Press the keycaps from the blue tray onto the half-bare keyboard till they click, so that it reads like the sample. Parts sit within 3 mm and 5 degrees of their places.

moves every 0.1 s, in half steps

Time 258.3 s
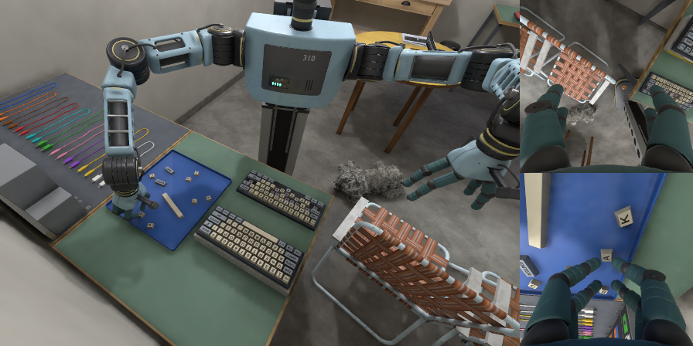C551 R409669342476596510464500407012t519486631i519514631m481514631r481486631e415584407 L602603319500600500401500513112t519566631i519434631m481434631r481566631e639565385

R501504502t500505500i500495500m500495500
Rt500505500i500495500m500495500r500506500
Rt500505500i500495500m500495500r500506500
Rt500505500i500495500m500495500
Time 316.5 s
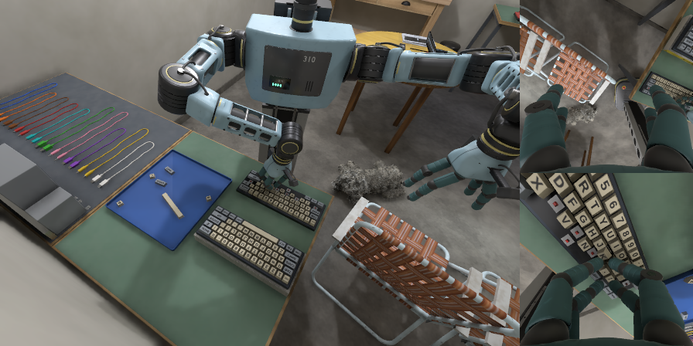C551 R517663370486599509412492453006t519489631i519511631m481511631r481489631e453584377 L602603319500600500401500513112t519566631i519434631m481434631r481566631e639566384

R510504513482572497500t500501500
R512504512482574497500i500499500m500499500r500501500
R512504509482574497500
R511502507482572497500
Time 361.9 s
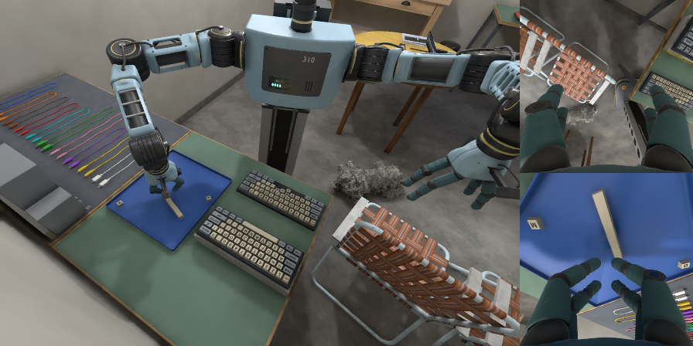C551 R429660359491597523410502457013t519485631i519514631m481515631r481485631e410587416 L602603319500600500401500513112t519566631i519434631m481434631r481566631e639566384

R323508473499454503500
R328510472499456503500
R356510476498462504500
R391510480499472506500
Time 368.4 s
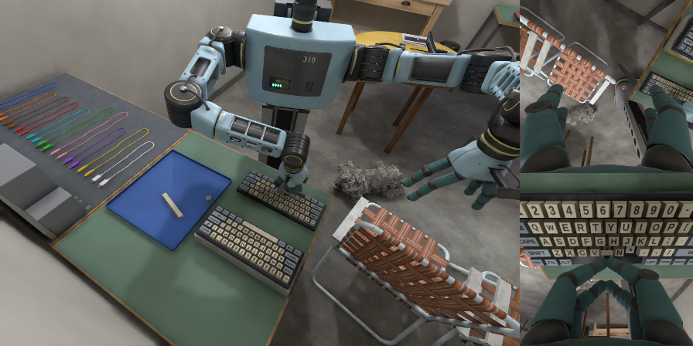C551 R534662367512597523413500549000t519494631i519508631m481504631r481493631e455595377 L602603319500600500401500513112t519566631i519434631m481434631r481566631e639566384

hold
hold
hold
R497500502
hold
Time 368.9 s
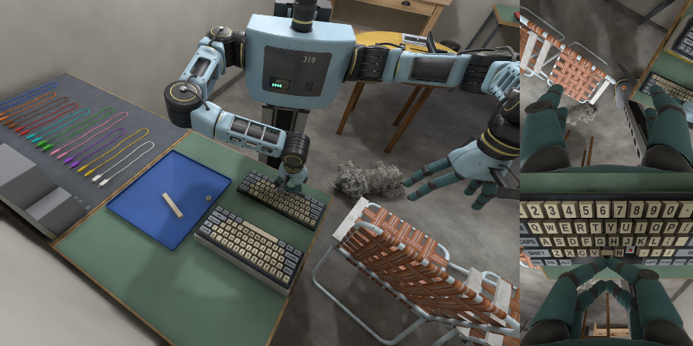C551 R534662367513597523413500549000t519495631i519508631m481504631r481493631e455595377 L602603319500600500401500513112t519566631i519434631m481434631r481566631e639566384

R496500500
hold
hold
hold
R499504503
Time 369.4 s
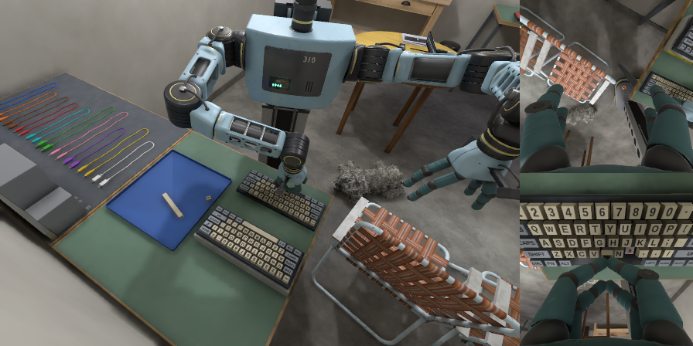C551 R534662367513597523413500549000t519495631i519508631m481504631r481493631e455595378 L602603319500600500401500513112t519566631i519434631m481434631r481566631e639566384

R500510504
R500514504
R499514503
R498516501
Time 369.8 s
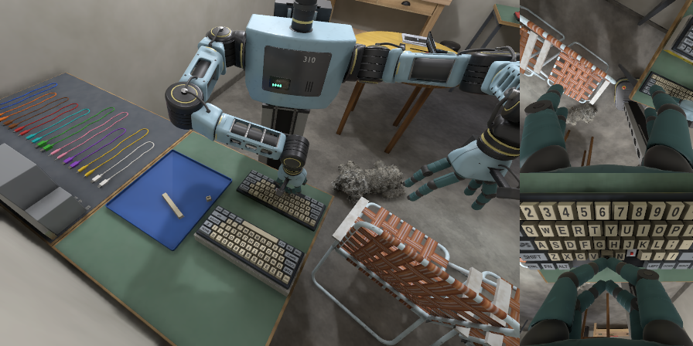C551 R534665367513597523413500549000t519495631i519508631m481504631r481493631e455596378 L602603319500600500401500513112t519566631i519434631m481434631r481566631e639566384

R499516503
R499518503
R499520503t500509495i500486493m500488493r500512494
R498522501t500511495i500483492m500485492r500514493
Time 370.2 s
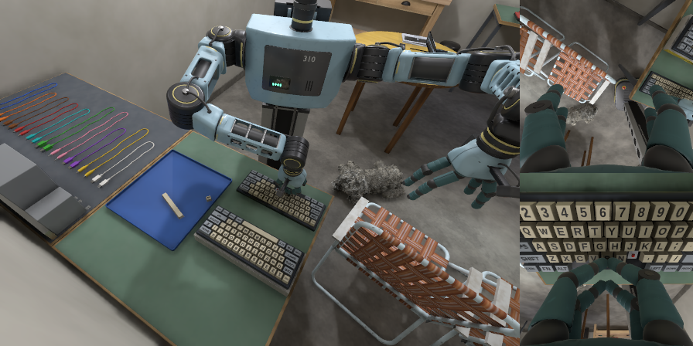C551 R534666367512597522413500549000t518495631i519509631m481504630r481493630e456597378 L602603320500600500401500513112t519566631i519434631m481434631r481566631e639566384

R498518501t500512494i500481491m500483491r500516491
R497506502t500513493i500478489m500481489r500519490
R496494500t500515492i500476487m500479487r500521488
R496484500i500475487m500478487
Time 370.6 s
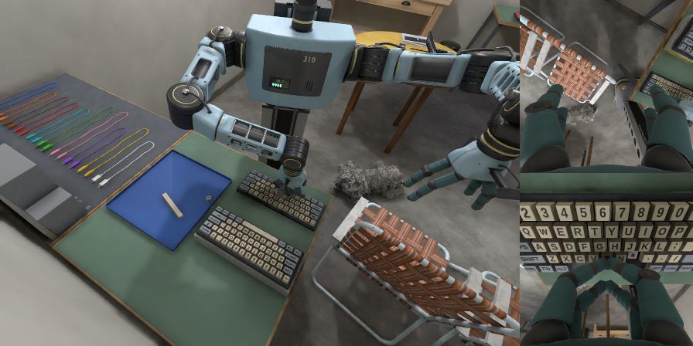C551 R534666367512597522413500549000t518495631i519508631m481504630r481494630e456597378 L602603319500600500401500513112t519566631i519434631m481434631r481566631e638566384

R497476502r500521488
R497476502
hold
R499496503
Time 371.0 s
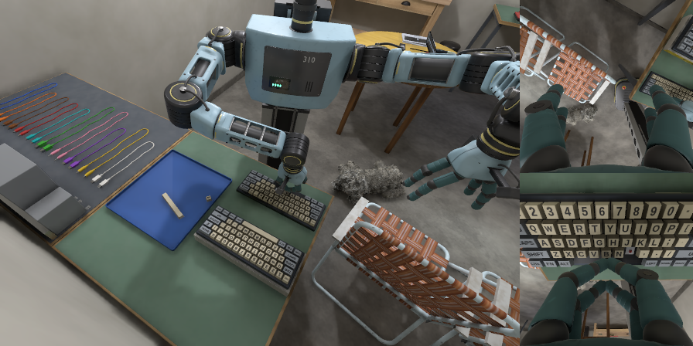C551 R534663367513597523413500549000t518496630i519507631m481504630r481494630e455595378 L602603320500600500401500513112t519566631i519434631m481434631r481566631e639566384

hold
hold
R482492502500494500500i500478487m500479487
R461484501500486500500t501508495i500484491m500486491r500515492
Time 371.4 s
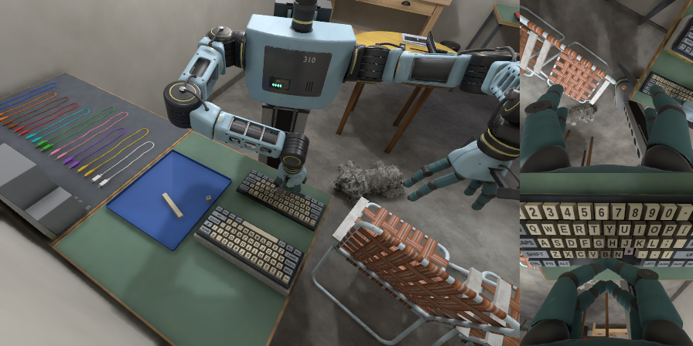C551 R532662367512597523412500547000t518496630i519507631m481504630r481494630e455595378 L602603319500600500401500513112t519566631i519434631m481434631r481566631e639566384

R423480498500472500500t500497499i500498497m500500498r500501498e450480514
R390482493500458500500t500489501i500508500m500511500r500492500e430480524
R358486491500448500500t500489501i500510501m500511501r500490501e413480537
R338492489500442500500r500492501e406484549
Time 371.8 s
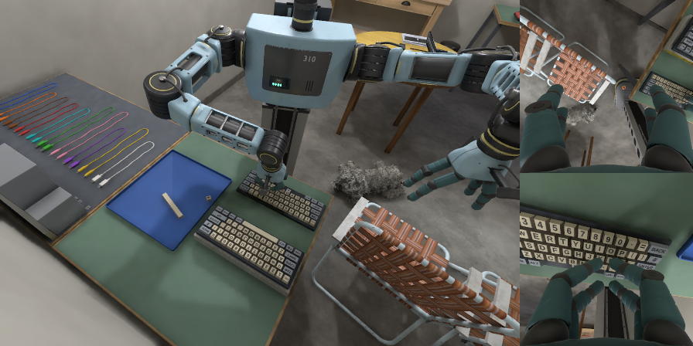C551 R513659365506597525403500524011t518486631i519513630m481513630r481487630e443592382 L602603319500600500401500513112t519566631i519434631m481434631r481566631e639566384

R328498488500438500500i500504501e407480555
R326502488501436502500
R326506488501434502500
R329510486501436502500t500501500m500499500r500501500
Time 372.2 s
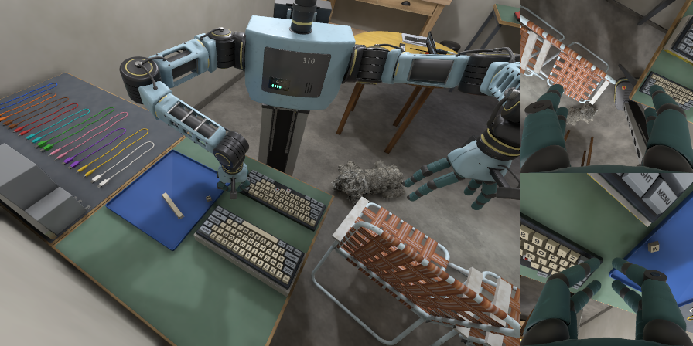C551 R482660363497597525401501485015t518484631i519515631m481516631r481484631e426589393 L602603319500600500401500513112t519566631i519434631m481434631r481566631e639567384

R357516489501446502500i500499500m500499500
R392518492499460503500
R434514496499474503500
R466512498
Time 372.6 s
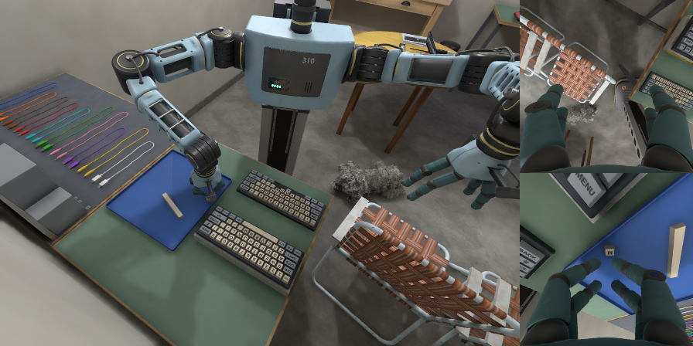C551 R464662361491597524407501462013t518485631i519515631m481515631r481485631e418589401 L602603319500600500401500513112t519566631i519434631m481434631r481566631e639567384

R485512502
R494514506
R496512509
R498510508
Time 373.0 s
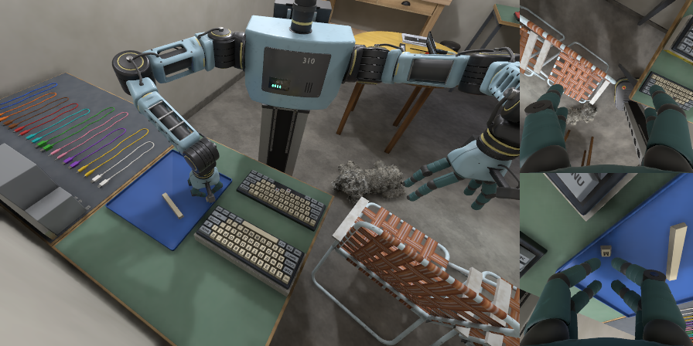C551 R462665362490597524408500462013t518485631i519515631m481515631r481485631e418590402 L602603319500600500401500513112t519566631i519434631m481434631r481566631e639567384

hold
hold
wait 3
R501500502500498500500
hold
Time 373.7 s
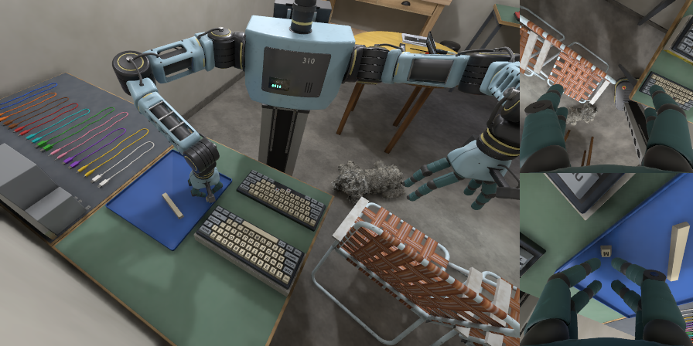C551 R463665362490597524408500461013t518485631i519515631m481515631r481485631e418590402 L602603319500600500401500513112t519566631i519434631m481434631r481566631e638567384

hold
hold
R499508503
R499518506500498500500
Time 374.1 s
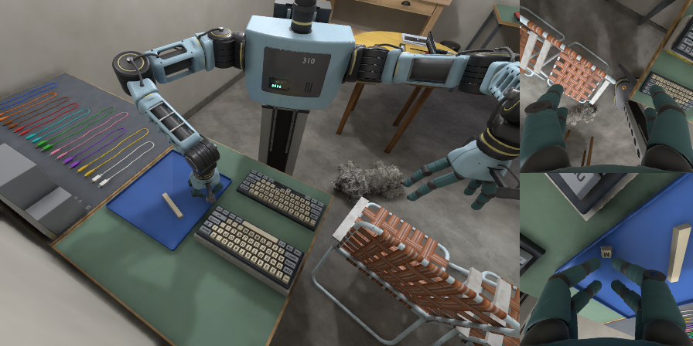C551 R463666362490597524408500461013t518485631i519515631m481515631r481485631e418590402 L602603319500600500401500513112t519566631i519434631m481434631r481566631e639567384

R499520506
R499516503t500504500i500495500m500495500r500504500
hold
R499506503t500504500i500495500
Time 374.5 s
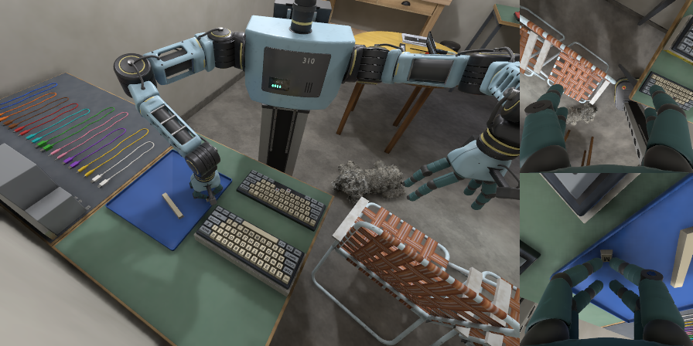C551 R463669362490597524408500460006t518488631i519511631m481511631r481488631e418591402 L602603319500600500401500513112t519566631i519434631m481434631r481566631e639567384

R499502503t500504500i500495500m500495500r500504500
Rt500504500i500495500m500495500r500504500
Rt500504500i500495500m500495500r500504500
Rt500504500m500496500r500504500
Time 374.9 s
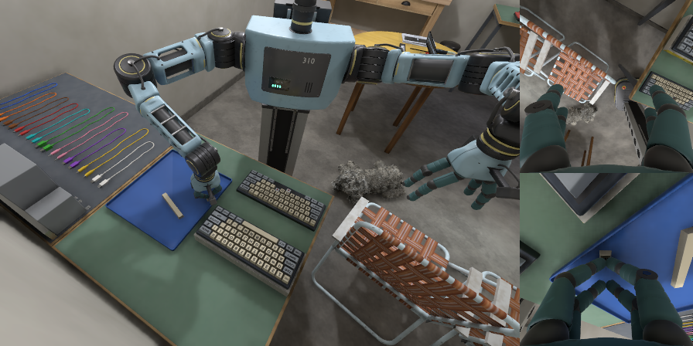C551 R463669362490597524408500460000t518492631i519507631m481506631r481492631e418591402 L602603319500600500401500513112t519566631i519434631m481434631r481566631e639567384

Rt500504500r500504500
Rt500505498i500491496m500492496r500507497
R498498501t500510494i500482490m500483490r500516491
R499492503500498500500t500514491i500476485m500477485r500522486
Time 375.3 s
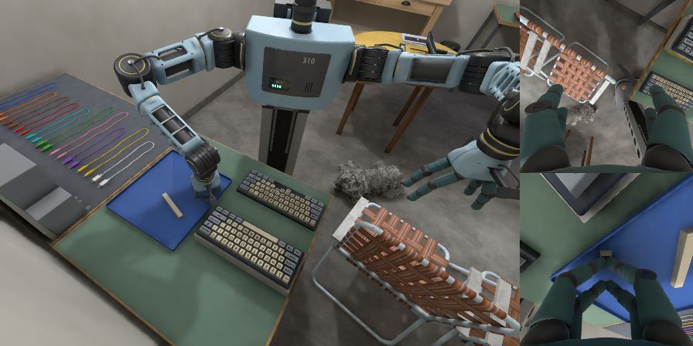C551 R462669362490597524408500460000t518493631i519506631m481505630r481494630e418591402 L602603319500600500401500513112t519566631i519434631m481434631r481566631e638567384

R506480506500488500500t500512493i500479488m500481489r500518490
R515470509500476500500t500508497i500486493m500488494r500511495
R533468515500452500500t500506497i500489494m500491495r500508496
R551470522500432500500
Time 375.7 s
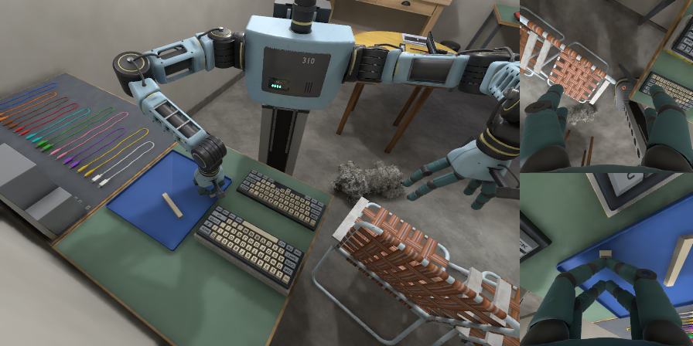C551 R465665363486597522415500448000t518493631i519506631m481505630r481493630e418590401 L602603319500600500401500513112t519566631i519434631m481434631r481566631e639567384

R570474525500412500500
R581478525500402500500t500507497i500488494m500489495r500510495
R591480522500396500500t500509496i500485492m500487493r500513493e554488446
R595482517502394499500t500511495i500483491m500485492r500515492e561484443
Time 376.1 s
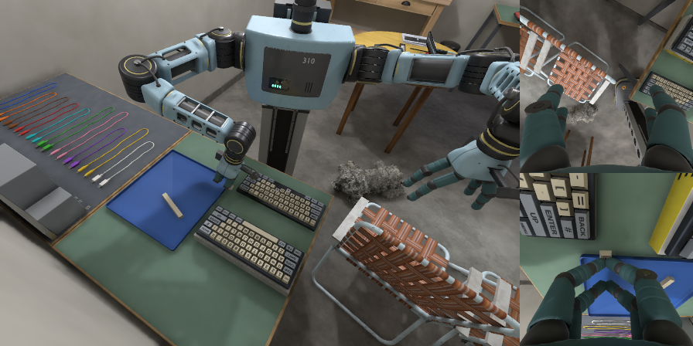C551 R481660367475597509465499406000t518492630i519506631m481505630r481494630e425588394 L602603319500600500401500513112t519566631i519434631m481434631r481566631e638567384

R599486512502392499500t500512494i500481489m500482490r500517491
R601488508502394499500t500513494i500479488m500480489r500519490
R604490502499394498500t500515492i500476486m500478487r500521488
R607492498499394498500
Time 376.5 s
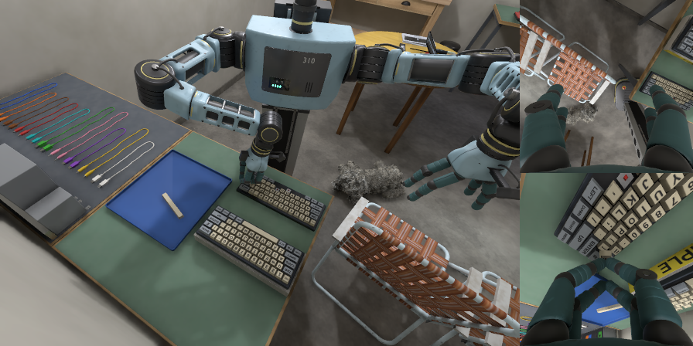C551 R499658368475596492530500405000t518493630i519506631m481504630r481494630e438586384 L602603319500600500401500513112t519566631i519434631m481434631r481566631e639567384

R610496491499394498500
R608500488500396500500
R590504487502412499500
R566506490501432497500
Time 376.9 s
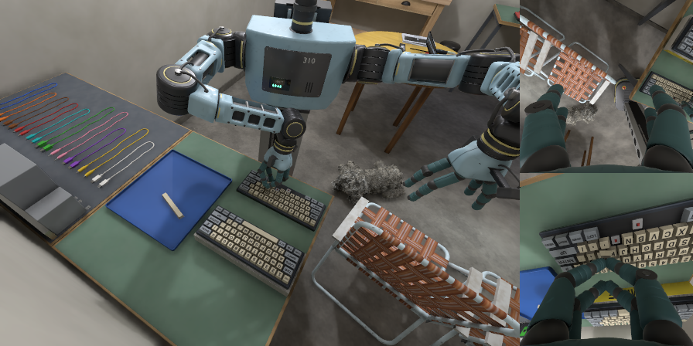C551 R517659365483597480579501438000t518493630i519506631m481504630r481494630e452585378 L602603319500600500401500513112t519566631i519434631m481434631r481566631e639567384

R539508495501458497500
R518508498499478498500
R504510500t500510496i500483491m500485492r500514493
R500512500499498498500t500506498i500489495m500491496r500508496
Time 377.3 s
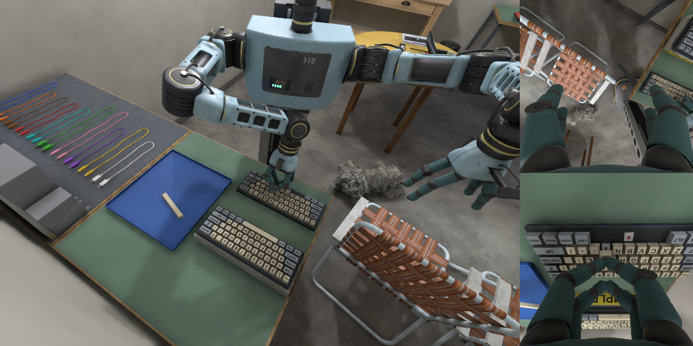C551 R521660364487597478587501450000t518493630i519506631m481504630r481494630e455585377 L602603319500600500401500513112t519566631i519434631m481434631r481566631e638567384

R498512501
R499510503r500509496
hold
hold
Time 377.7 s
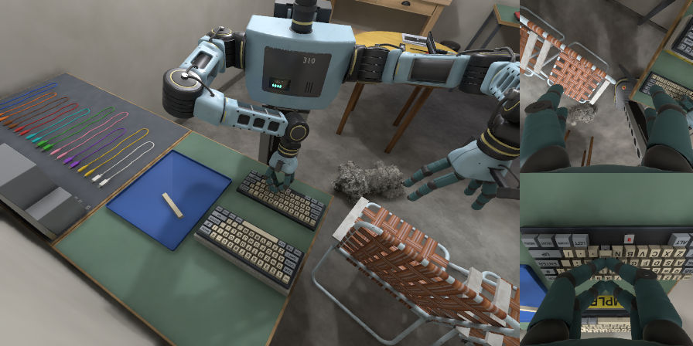C551 R521662364487597478587500450000t518492631i519506631m481505630r481493630e455586377 L602603319500600500401500513112t519566631i519434631m481434631r481566631e639567384

hold
hold
hold
R497500502
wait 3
R498504501500498500500
R498510501
R498514501
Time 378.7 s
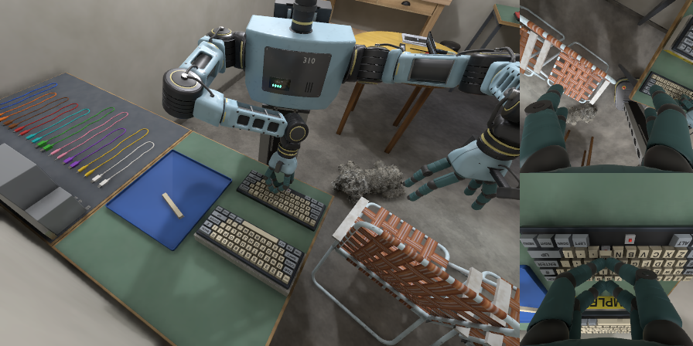C551 R521663364487597478587500451000t518492631i519506631m481505630r481493630e455587377 L602603319500600500401500513112t519566631i519434631m481434631r481566631e639567384

R498514501
R498516501
R498518501
R498518501t500505498i500491496m500493497r500507497
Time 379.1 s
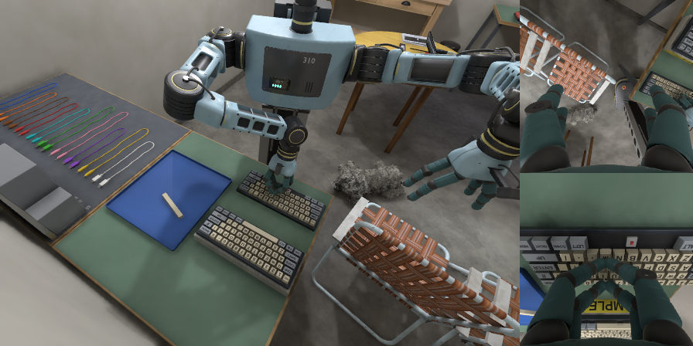C551 R521665364487597478587500451000t518493631i519506631m481505630r481493630e456588377 L602603319500600500401500513112t519566631i519434631m481434631r481566631e639566384

R498522501i500492496
R497520502i500491496m500492496
R497518502t501507497i500490495m500491495r500509496
R497508502t501508497i500488495m500490495r500510495
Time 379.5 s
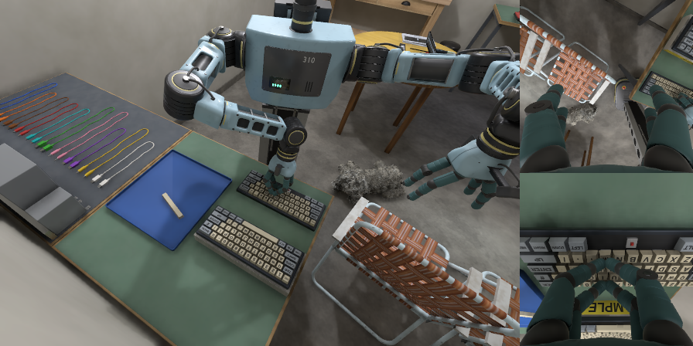C551 R521666364488597478587500451000t518492630i519506630m481505630r481493630e455588377 L602603320500600500401500513112t519566631i519434631m481434631r481566631e638566384

R498494504m500489495r500511495
R498484504t500509497i500486494m500487494r500513494
R499478503t500510496i500484493m500486493
R499478503t500510495i500483491m500485492r500515492
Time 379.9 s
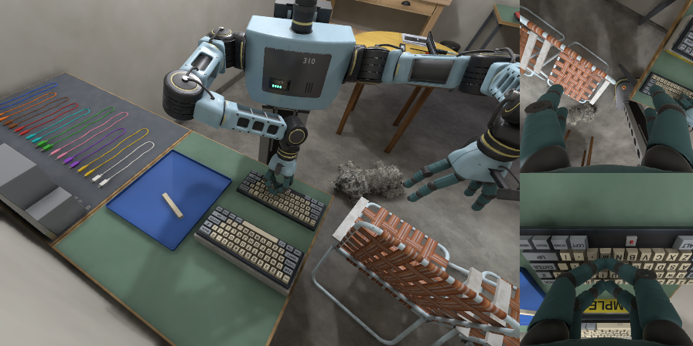C551 R521664364487597478587500451000t518494630i519505631m481504630r481493630e455587377 L602603319500600501401500513112t519566631i519434631m481434631r481566631e638567384

Rt500510495m500484491r500516492
Rt500511495i500483491m500483491r500517492
Rt500511495i500481490m500482490r500518491
Rt500512494i500480489m500481489r500519490
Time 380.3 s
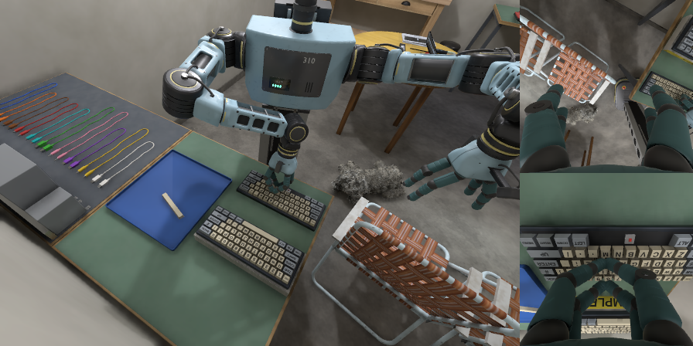C551 R521663364487597478587500451000t518494630i519505631m481504630r481493630e455587377 L602603319500600500401500513112t519566631i519434631m481434631r481566631e639567384

R495498503i500480488r500519489
R483488503500510500500t500507496i500487492m500488493r500513493
R462478503500524500500t500497499i500501498m500501498r500500498
R422472499500548500500t500491501i500511501m500511501r500491501
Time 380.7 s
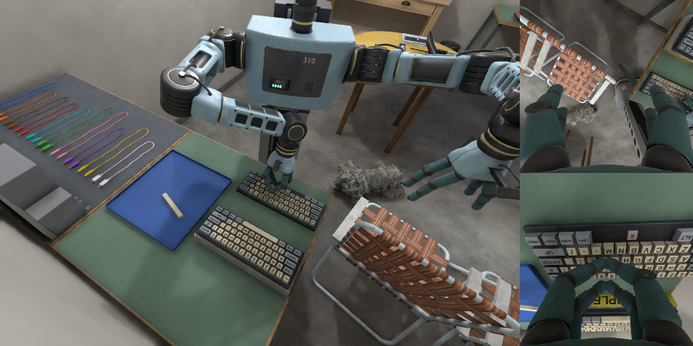C551 R519661364486597479584500446000t518493630i519505630m481505630r481493630e453586377 L602603319500600500401500513112t519566631i519434631m481434631r481566631e639567384

R383474497500570500500t500491501i500512501m500512501r500490501
R348478493500590500500m500509501r500492501
R328484488500602500500i500505501
R321490484501608502500i500501500m500501500r500499500
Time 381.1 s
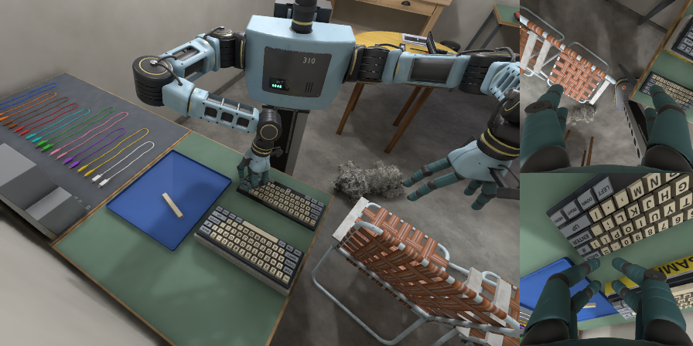C551 R495657363478597488549500413015t518484631i519516631m481515631r481484631e434584386 L602603319500600500401500513112t519566631i519434631m481434631r481566631e639567384

R321496476499610503500
R326500469499610503500t500501500
R329506462499610503500i500499500m500499500r500501500
R333514455501610502500
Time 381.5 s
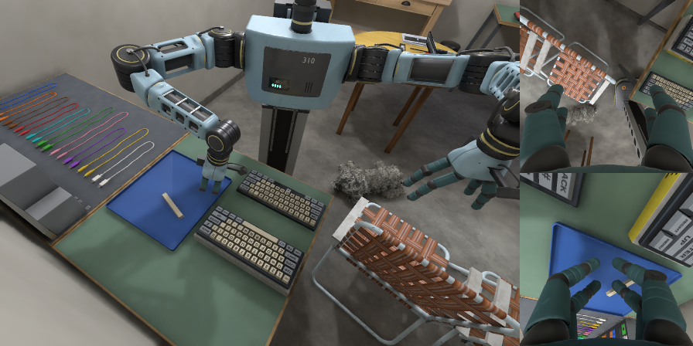C551 R464657358475597504484500401015t518485631i519516631m481516631r481484631e419585401 L602603319500600500401500513112t519566631i519434631m481434631r481566631e639567384

R342520449501608502500
R371524455499590503500e492510510
R407526463499568503500e502508496
R444522478499544503500
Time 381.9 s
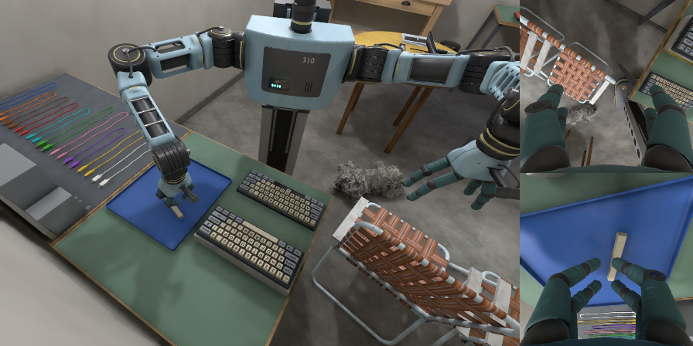C551 R440661350482597518433501426014t518485631i519515631m481515631r481485631e416587405 L602603319500600500401500513112t519566631i519434631m481434631r481566631e639567384

R473518491498524501500
R488514500
R494514506
R494512506
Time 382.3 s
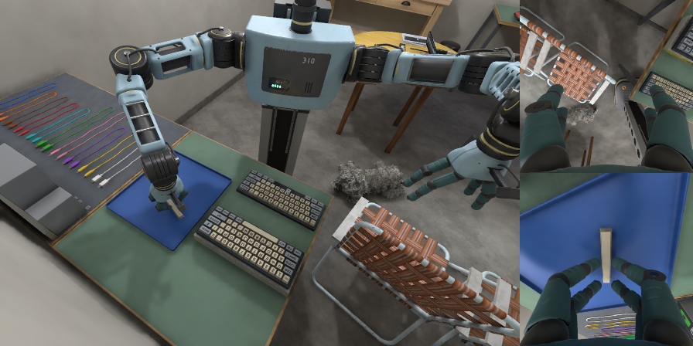C551 R437664349483597520425501433014t518485631i519515631m481515631r481485631e416588405 L602603319500600500401500513112t519566631i519434631m481434631r481566631e639567384

R496510505
hold
hold
hold
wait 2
